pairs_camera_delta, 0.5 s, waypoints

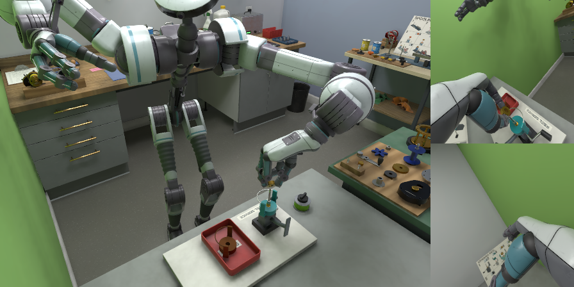R -262 -154 642, 89 46 -1, -20 36 -91, 119, tips 21 -14 152, 30 130 154, 6 130 155. L 157 104 837, -11 85 52, 97 -2 25, 8, tips 21 -39 153, 23 -78 155, 9 -55 79. Base. Camera 735, 0 -84 -54

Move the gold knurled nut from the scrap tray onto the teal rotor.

R: position x=+0 y=+0 z=+0 thumb thumb_x=+0 thumb_y=+0 thumb_z=+0 index index_x=+0 index_y=+0 index_z=+0 middle middle_x=+0 middle_y=+0 middle_z=+0 | L: position x=+0 y=+4 z=+6 rotation rx=-0.1 ry=+0.0 rz=+0.1 grip=-8 thumb thumb_x=+1 thumb_y=-4 thumb_z=-1 index index_x=+0 index_y=+3 index_z=-1 middle middle_x=+0 middle_y=+1 middle_z=+5 | base forward=+0 left=+0 turn_left=+0.0
